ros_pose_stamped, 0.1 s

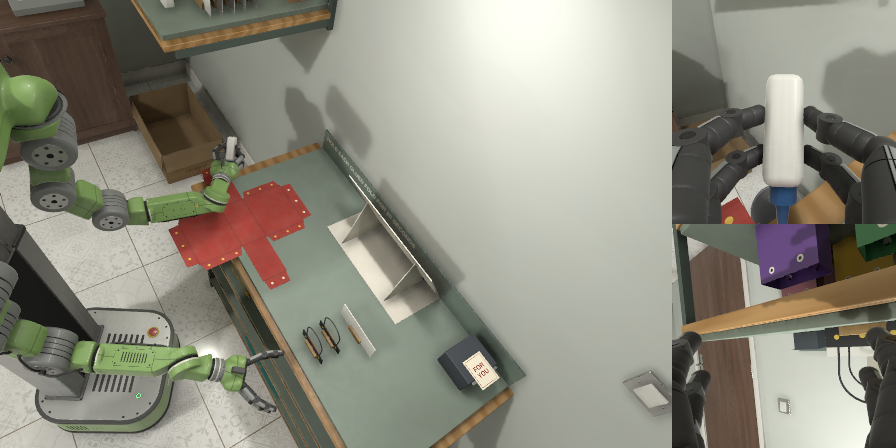R 644 -218 845, 93 -5 -37, 8 99 8, 126, tips 18 -74 147, 18 74 147, -18 74 147, -18 -74 147. L 437 572 911, 7 99 -13, 100 -7 0, 25, tips 18 20 146, 18 -21 146, -18 -20 145, -18 21 146. Base. Camera 621 -559 2108, 13 57 -81, 99 -2 15
right_pose: {position: {x: 0.6440, y: -0.2176, z: 0.8445}, orientation: {x: 0.056, y: 0.827, z: 0.009, w: 0.560}}
right_gripper: {position: 0.1261}
right_thumb: {thumb_x: 0.0184, thumb_y: -0.0739, thumb_z: 0.1466}
right_index: {index_x: 0.0184, index_y: 0.0737, index_z: 0.1467}
right_middle: {middle_x: -0.0184, middle_y: 0.0737, middle_z: 0.1467}
right_ring: {ring_x: -0.0184, ring_y: -0.0737, ring_z: 0.1467}
left_pose: {position: {x: 0.4373, y: 0.5721, z: 0.9115}, orientation: {x: -0.550, y: -0.511, z: -0.485, w: 0.449}}
left_gripper: {position: 0.0246}
left_thumb: {thumb_x: 0.0184, thumb_y: 0.0200, thumb_z: 0.1459}
left_index: {index_x: 0.0184, index_y: -0.0206, index_z: 0.1459}
left_middle: {middle_x: -0.0184, middle_y: -0.0198, middle_z: 0.1455}
left_ring: {ring_x: -0.0184, ring_y: 0.0207, ring_z: 0.1458}
base: {forward: 0.0000, left: 0.0000, turn_left: 0.000}

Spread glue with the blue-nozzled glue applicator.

right_pose: {position: {x: 0.6439, y: -0.2177, z: 0.8447}, orientation: {x: 0.056, y: 0.827, z: 0.009, w: 0.560}}
right_thumb: {thumb_x: 0.0184, thumb_y: -0.0738, thumb_z: 0.1467}
right_index: {index_x: 0.0184, index_y: 0.0736, index_z: 0.1467}
right_middle: {middle_x: -0.0184, middle_y: 0.0736, middle_z: 0.1467}
right_ring: {ring_x: -0.0184, ring_y: -0.0736, ring_z: 0.1467}
left_pose: {position: {x: 0.3914, y: 0.5797, z: 0.9058}, orientation: {x: -0.518, y: -0.541, z: -0.456, w: 0.481}}
left_gripper: {position: 0.0096}
left_thumb: {thumb_x: 0.0184, thumb_y: 0.0072, thumb_z: 0.1409}
left_index: {index_x: 0.0184, index_y: -0.0018, index_z: 0.1391}
left_middle: {middle_x: -0.0184, middle_y: -0.0019, middle_z: 0.1388}
left_ring: {ring_x: -0.0184, ring_y: 0.0023, ring_z: 0.1390}
base: {forward: 0.0001, left: 0.0000, turn_left: 0.000}
